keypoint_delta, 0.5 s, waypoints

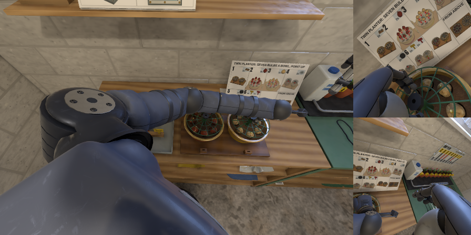R 384 224 257, 0 100 0, 73 0 69, 96, tips 15 -12 123, 21 106 124, 4 106 125, -13 107 122, -28 104 102. L 382 593 386, 1 100 -1, -13 -1 -99, 45, tips 15 -17 124, 24 -77 125, 6 -76 125, -10 -41 65, -21 -39 59. Base. Head 46 57. Camera 763, 0 84 54, 100 0 0

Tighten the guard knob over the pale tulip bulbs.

R500500500 L500500499514500505481500496i500499500m500500500r500500500l500500500 B500500500 E499500
